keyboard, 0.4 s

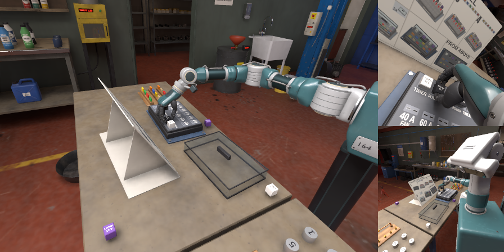R -80 483 832, -1 100 -4, -91 -2 -40, 22, tips 14 26 124, 24 62 126, 7 63 124, -10 43 56, -21 42 51. Base. Camera 545, 3 53 85, 100 -5 0

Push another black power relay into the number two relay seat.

> a2 r9 z4 thumb -4 -36 13 index 2 21 7 middle 1 16 6
